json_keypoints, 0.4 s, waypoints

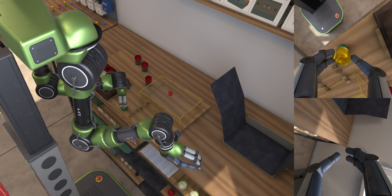R 280 -537 247, 42 -66 -62, 33 -52 79, 13, tips 0 -15 146, 12 14 146, -12 14 147. L 394 57 67, 0 0 -100, 66 75 0, 39, tips 0 28 145, 12 -28 147, -12 -27 146. Base. Camera -203 -835 1164, 46 53 -71, 74 -68 -3
{"right": {"points": [229.4, -457.3, 320.6, 274.8, -528.4, 233.7, 285.6, -545.3, 259.3], "thumb": [0.0, -15.4, 145.7], "index": [11.5, 14.5, 146.3], "middle": [-11.5, 13.9, 146.7]}, "left": {"points": [394.7, 57.4, 186.9, 413.8, 79.5, 66.9, 375.1, 35.1, 67.0], "thumb": [0.0, 28.1, 145.4], "index": [11.5, -28.4, 146.6], "middle": [-11.5, -27.3, 146.3]}, "base": [0.0, 0.0, 0.000]}

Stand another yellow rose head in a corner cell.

{"right": {"points": [229.5, -457.3, 320.7, 274.9, -528.5, 233.9, 285.6, -545.3, 259.3], "thumb": [0.0, -15.1, 145.8], "index": [11.5, 14.2, 146.3], "middle": [-11.5, 13.8, 146.8]}, "left": {"points": [416.8, 88.1, 217.6, 431.0, 104.6, 97.6, 401.8, 71.6, 97.7], "thumb": [0.0, 19.7, 143.6], "index": [11.5, -21.3, 145.2], "middle": [-11.5, -21.8, 145.3]}, "base": [0.0, -0.1, 0.000]}
